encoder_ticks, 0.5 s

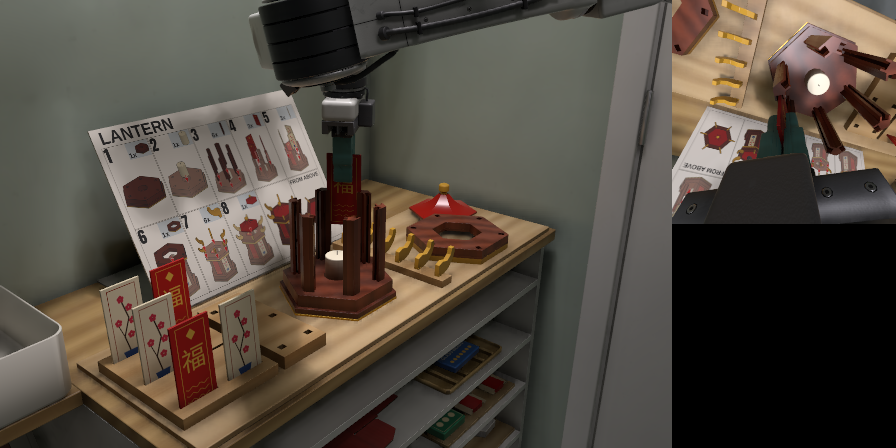R joints -53 78 96 101 -77 -86 101, 772 0 190, 0 0 -100, -50 87 0, 6. Torso joints 524. Base. Camera 91 784 527, 62 -69 -38, -75 -66 -1
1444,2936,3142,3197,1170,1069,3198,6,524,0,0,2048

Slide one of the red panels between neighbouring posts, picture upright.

1445,2888,3189,3163,1226,1115,3212,0,523,0,0,2048
